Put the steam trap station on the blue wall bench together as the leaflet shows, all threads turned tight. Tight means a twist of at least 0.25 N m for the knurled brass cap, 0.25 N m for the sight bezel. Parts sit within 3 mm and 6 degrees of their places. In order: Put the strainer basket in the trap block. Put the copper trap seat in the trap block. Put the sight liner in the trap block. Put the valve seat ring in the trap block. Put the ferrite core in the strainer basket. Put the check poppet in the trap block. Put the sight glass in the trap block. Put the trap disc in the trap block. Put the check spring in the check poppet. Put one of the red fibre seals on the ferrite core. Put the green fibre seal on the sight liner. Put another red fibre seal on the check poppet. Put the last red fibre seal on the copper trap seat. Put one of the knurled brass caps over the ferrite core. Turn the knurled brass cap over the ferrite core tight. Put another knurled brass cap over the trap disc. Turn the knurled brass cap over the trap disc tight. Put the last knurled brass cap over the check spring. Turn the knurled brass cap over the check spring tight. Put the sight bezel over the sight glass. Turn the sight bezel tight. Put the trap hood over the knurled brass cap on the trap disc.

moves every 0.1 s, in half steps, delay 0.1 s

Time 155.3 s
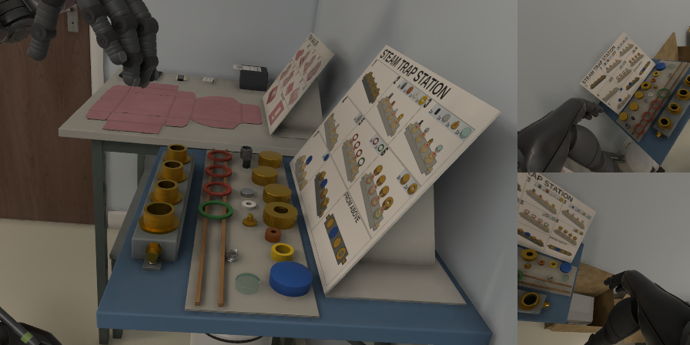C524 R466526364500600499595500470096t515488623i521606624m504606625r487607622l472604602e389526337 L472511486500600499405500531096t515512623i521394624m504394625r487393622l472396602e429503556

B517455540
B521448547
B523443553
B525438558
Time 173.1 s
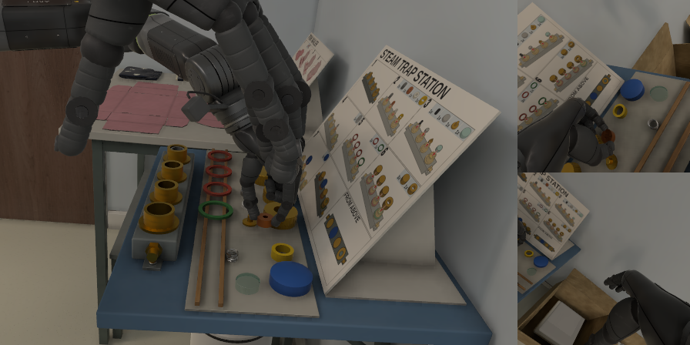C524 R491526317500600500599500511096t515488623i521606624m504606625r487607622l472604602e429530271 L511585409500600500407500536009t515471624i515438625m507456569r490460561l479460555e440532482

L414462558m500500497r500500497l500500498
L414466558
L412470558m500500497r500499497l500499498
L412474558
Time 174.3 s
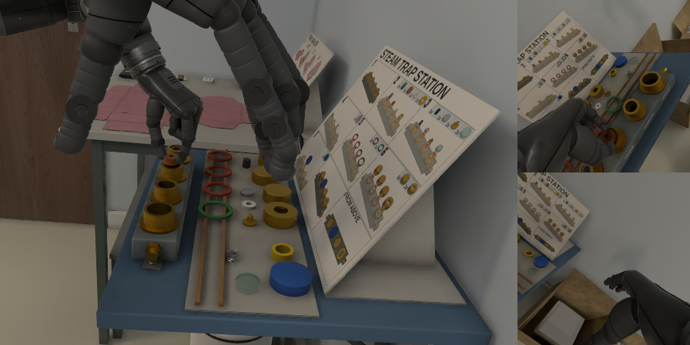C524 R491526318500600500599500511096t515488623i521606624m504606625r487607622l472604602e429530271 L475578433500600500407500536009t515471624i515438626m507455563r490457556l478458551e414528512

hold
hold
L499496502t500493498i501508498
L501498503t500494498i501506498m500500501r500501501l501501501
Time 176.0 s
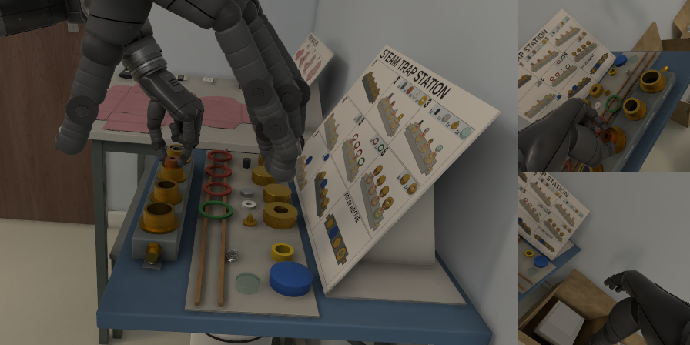C524 R491526318500600500599500511096t515488623i521606624m504606625r487607622l472604602e429530271 L475579433500600500407500536010t515472624i515437626m507457570r490459562l479460557e414529512

hold
L497498501
hold
hold
L497498501500504500500t500498500i500502500
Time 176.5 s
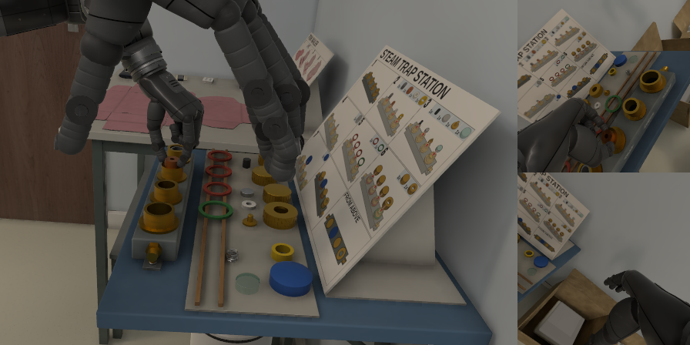C524 R491526318500600500599500511096t515488623i521606624m504606625r487607622l472604602e429530271 L475579433500600500407500536010t515472624i515437626m507457570r490459562l479460557e414529512

L497498501500508500500t500499500i500501500
Lt500501500i500499500
L498498499t500502500i500498500
L507486492500496500500t500502500i500497500
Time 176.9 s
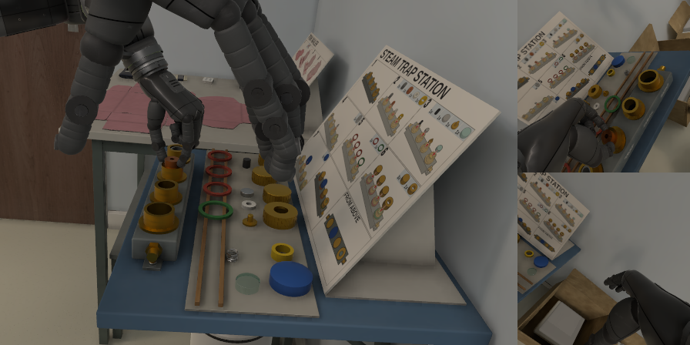C524 R491526318500600500599500511096t515488623i521606624m504606625r487607622l472604602e429530271 L475579433500600500408500539011t515473624i515437626m507457570r490459562l479460557e414529512

L521476481500494500500t500503500i499497500
L545478458t500508500i499490500m500500501r500500501l500500501
L568492440500500500500t500509500i500489499m500500502r500500502l500500502
L580502427500504500500t500505500m500500502e577494424
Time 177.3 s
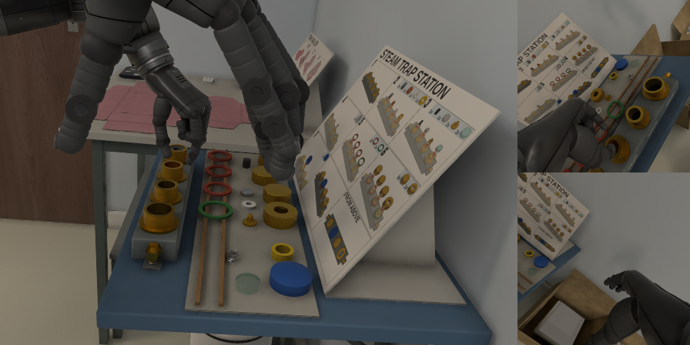C524 R491526318500600500599500511096t515488623i521606624m504606625r487607622l472604602e429530271 L482576428500600500407500537021t515479624i515429626m507457571r490459563l478460557e423527505

L583508426501504498500i500497500m500500502r500500502e572498420
L581510425501504498500m500500502l501500501e567502417
L580512427r500501501e561510415
L580514429499504497500e556512411
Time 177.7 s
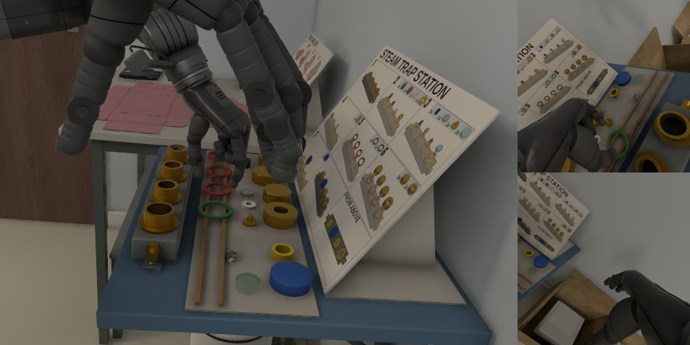C524 R491527318500600500599500511096t515488623i521606624m504606625r487607622l472604602e429530271 L498578412499600500408499539027t515482624i515424626m507457574r490459565l479460559e436527488

L580516429
L576518434
L568518440501502498500
L552518456
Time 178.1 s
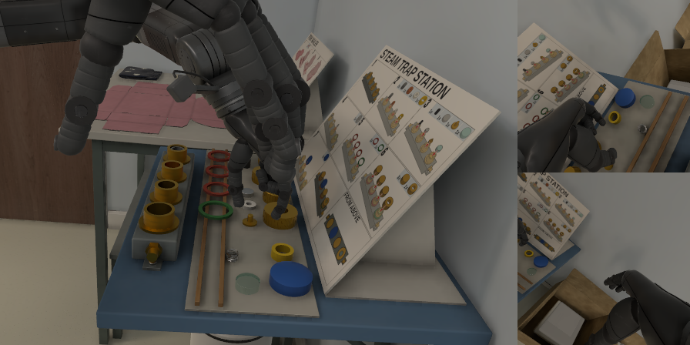C524 R491526318500600500599500511096t515488623i521606624m504606625r487607622l472604602e429530271 L514582398499600500409499541027t515482624i515424626m507457574r490460566l479460559e445531470

L532516473
L516510490
hold
hold
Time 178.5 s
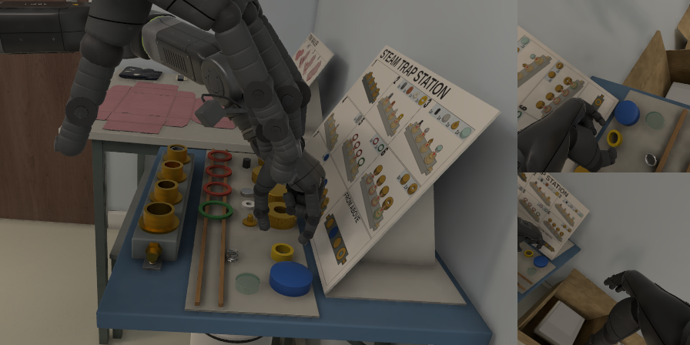C524 R491526318500600500599500511096t515488623i521606624m504606625r487607622l472604602e429530271 L520585393499600500409499542027t515482624i515424626m507457574r490460566l479460559e447534464

hold
hold
L497516501
L499534502
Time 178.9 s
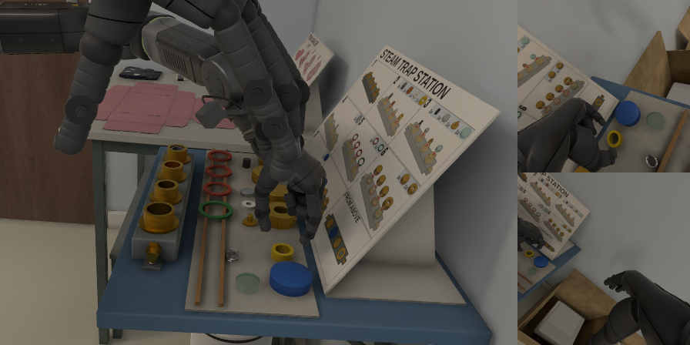C524 R491526318500600500599500511096t515488623i521606624m504606625r487607622l472604602e429530271 L521586393500600500409500542027t515482624i515424626m507457574r490460566l479460559e447534464

L499540502
L499528502
L497512501
hold
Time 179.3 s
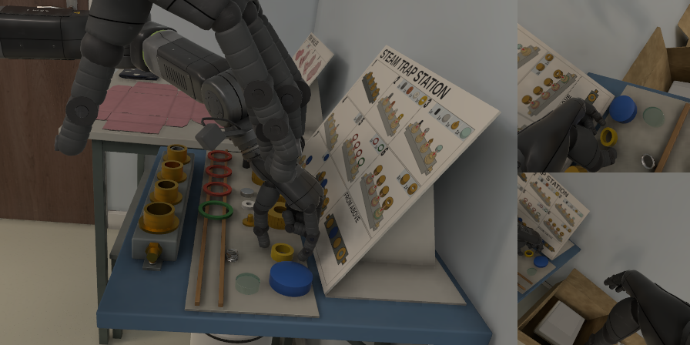C524 R491526318500600500599500511096t515488623i521606624m504606625r487607622l472604602e429530271 L521592393500600500409500541027t515482624i515424626m507457574r490460566l479460559e447538463

L497498501
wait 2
L497498501500504500500t500495500i500506500
L497498501500508500500e501500498
Lt500495500i500507499e501498498
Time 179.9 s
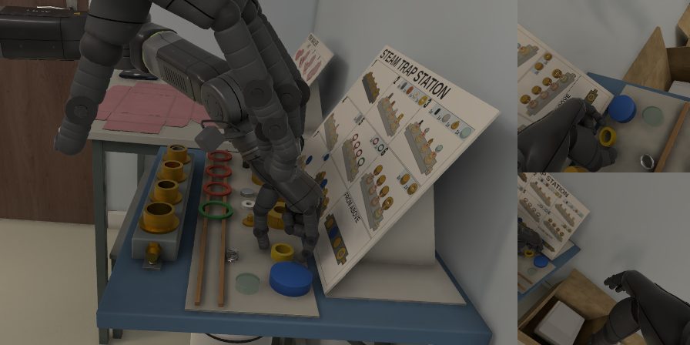C524 R491526318500600500599500511096t515488623i521606624m504606625r487607622l472604602e429530271 L521592393500600500410500543023t515480624i515427626m507457574r490460566l479460559e447538463

Lt500496500i500507499
Lt500496500i500506500
Lt500501500i500499500
Lt501496499i501503499m500500499
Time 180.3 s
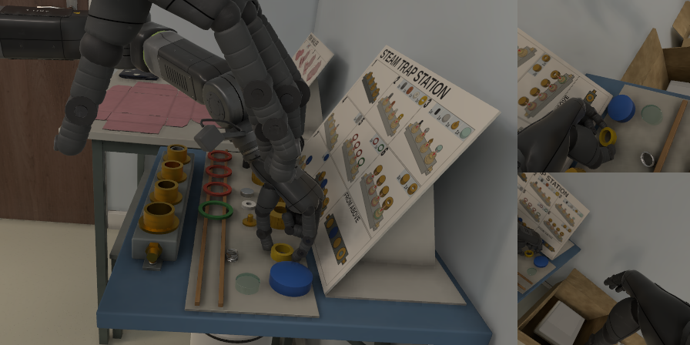C524 R491526318500600500599500511096t515488623i521606624m504606625r487607622l472604602e429530271 L521592393500600500411500545017t515476625i515433626m507457574r490460566l479460559e447537463

L497494503t501491498i501508498m500500497r500500497l500500497
L491480503498496499500
L478462503498494499500i501508498m500500497r500500497
L446448504m500500497r500500497l501500498
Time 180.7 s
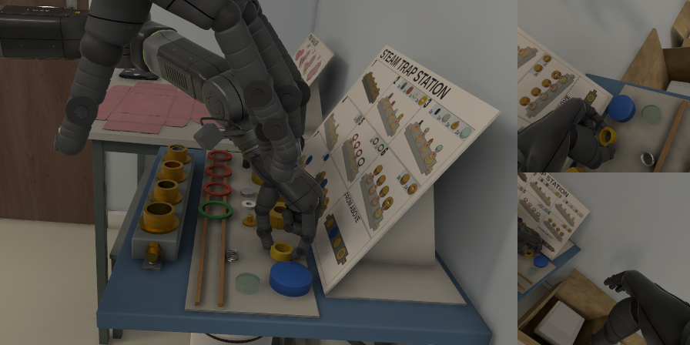C524 R491526318500600500599500511096t515488623i521606624m504606625r487607622l472604602e429530271 L520590393500600500410500543015t515475624i515433625m507456571r490460563l479460557e447535465

L412444505500498500500m500500497l501499498e480452550
L391448507t501491498m500500497r500500497l500499498e476452553
L384454507e473454552
L384464507m500500497r500499497l500500498
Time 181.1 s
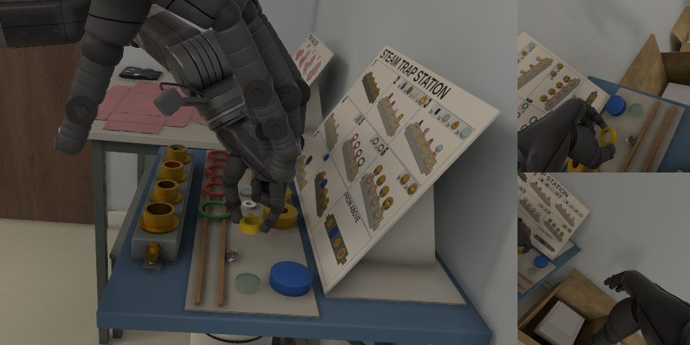C524 R491526318500600500599500511096t515488623i521606624m504606625r487607622l472604602e429530271 L503580394501600500409501542015t515475624i515434625m507456567r491460560l479460554e442526476

L384470507
L393482505t501492499m500500497l500499498
L410492507m500499498r499499499
L442508504
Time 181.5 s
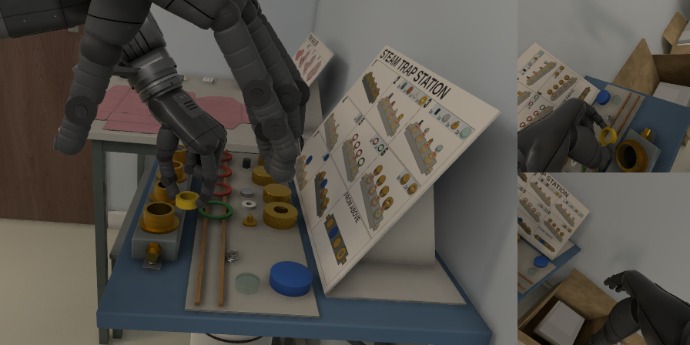C524 R491526318500600500599500511096t515488623i521606624m504606625r487607622l472604602e429530271 L481575395501600500409501542015t515475624i515433625m507456564r491459557l479459552e438522483

L472514503e497496503
L489512501m500499499r500499499l500500499e500498500
hold
hold
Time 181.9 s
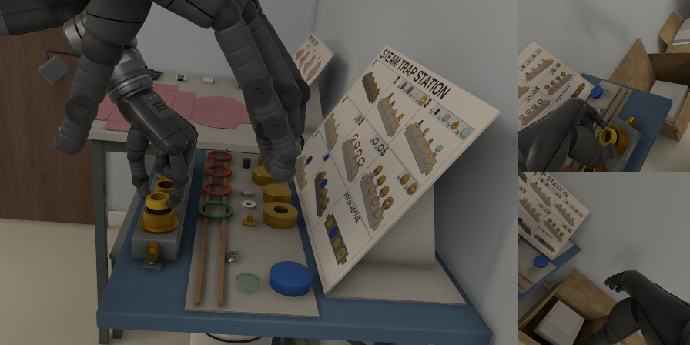C524 R491526318500600500599500511096t515488623i521606624m504606625r487607622l472604602e429530270 L476578395500600500409500542016t515475624i515433625m507455563r490458556l478458551e437522484

hold
hold
L499498502t500494499i501506499m500501501r500499500
L501502503t500495499i500505499m500501502r500500501l501500501
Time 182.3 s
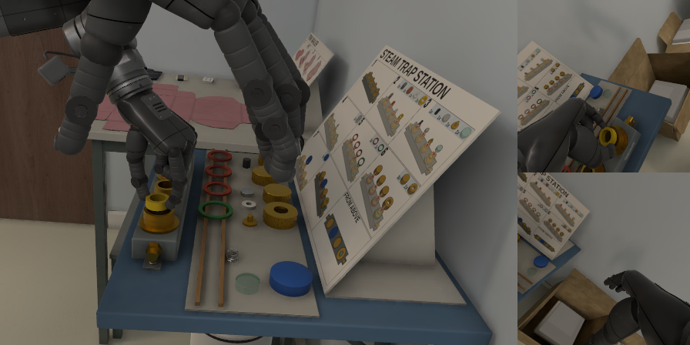C524 R491526318500600500599500511096t515488623i521606624m504606625r487607622l472604602e429530271 L476578395500600500409500542016t515475624i515433625m507455563r490458556l478458551e437522484

L503504503t500496499i500504499m500501503r500500502l501501502
L501506503t500497499i500504499m500500503r500501503l501501503
L499506504i501503499m500500503r500501503
Li501503500m500500503l500501502
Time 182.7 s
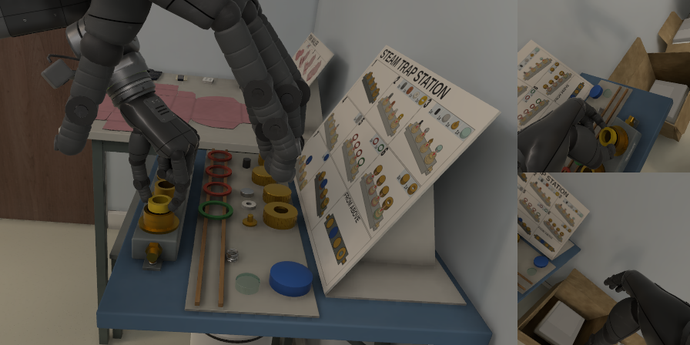C524 R491526318500600500599500511096t515488623i521606624m504606625r487607622l472604602e429530271 L477579395500600500409500542016t515476624i515433625m507456566r490458559l479460554e438523484

Lt500497500r500501502
Li500503500m499500502l500500502
Lt500498500r500500502
Li500502500m500500501r500500501
